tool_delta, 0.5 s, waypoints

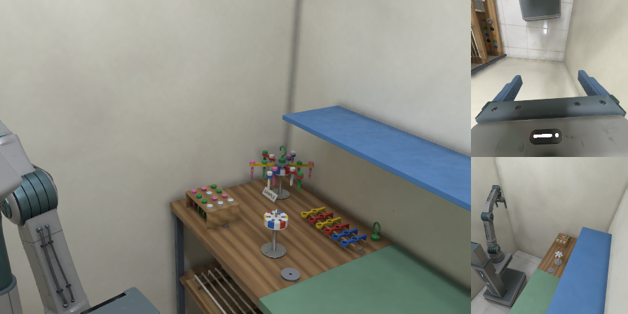R -647 510 1017, 0 100 0, -75 0 -66, 110. Base. Camera 934, 1 40 92, 100 -3 0

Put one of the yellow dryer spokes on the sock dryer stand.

R499500500 B561491335
